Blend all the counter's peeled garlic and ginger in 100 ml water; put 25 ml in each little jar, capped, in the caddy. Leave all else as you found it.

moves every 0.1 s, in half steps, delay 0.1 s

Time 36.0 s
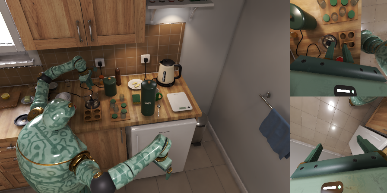C542 R521741380500600500428500569110e466683334 L408736540525597504491506401026e332718538

L518390449490464479500e517454489
L518396452489466480500
L510432468493480487500
L503474486
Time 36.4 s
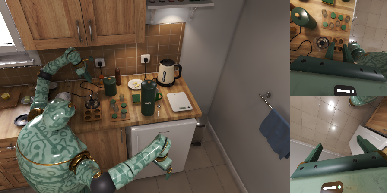C542 R521741380500600500428500569110e466683334 L412716531537593505513500401026e335709535

hold
L500502503500500500500
B500499500
B504492504
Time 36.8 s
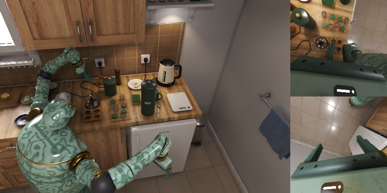C542 R521741380500600500428500569110e466683334 L412716531537593505514500401026e336709535

B510478510
L504500499 B516463517
B520454520
B521452522
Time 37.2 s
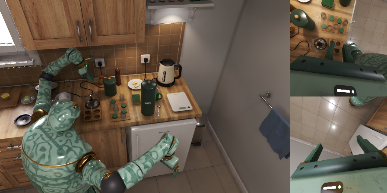C542 R535741382500600500425500566110e482683333 L420716528537593507518500402026e344709529

B519456520
B515466516
B508481508
B503494503
